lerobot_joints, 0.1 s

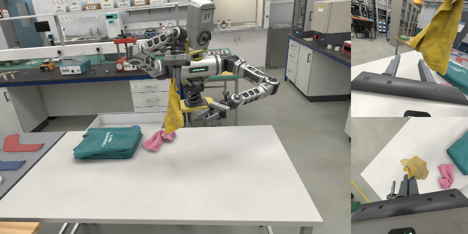R joints 126 30 -94 81 98 -104 90, 504 -178 1231, 31 -16 -94, -64 -76 -9, 2. L joints 70 33 -82 100 17 -7 56, 534 -66 1054, 50 -86 -8, -86 -50 0, 48. Torso joints 417. Base. Camera 1591 -285 1571, -90 7 -42, 12 99 -8
{"right_j1.pos": 125.7, "right_j2.pos": 30.2, "right_j3.pos": -93.7, "right_j4.pos": 81.1, "right_j5.pos": 97.9, "right_j6.pos": -104.3, "right_j7.pos": 89.8, "right_grip.pos": 2, "left_j1.pos": 69.6, "left_j2.pos": 33.0, "left_j3.pos": -82.4, "left_j4.pos": 99.8, "left_j5.pos": 16.8, "left_j6.pos": -7.2, "left_j7.pos": 56.3, "left_grip.pos": 44, "t1.pos": 416.9, "forward.pos": 0.0, "left.pos": 0.0, "turn_left.pos": 0.0}

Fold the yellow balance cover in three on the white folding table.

{"right_j1.pos": 125.7, "right_j2.pos": 30.2, "right_j3.pos": -93.7, "right_j4.pos": 81.1, "right_j5.pos": 98.0, "right_j6.pos": -104.3, "right_j7.pos": 89.8, "right_grip.pos": 5, "left_j1.pos": 72.8, "left_j2.pos": 27.3, "left_j3.pos": -84.4, "left_j4.pos": 93.6, "left_j5.pos": 18.3, "left_j6.pos": -5.3, "left_j7.pos": 56.4, "left_grip.pos": 44, "t1.pos": 417.0, "forward.pos": -0.1, "left.pos": 0.1, "turn_left.pos": 0.0}
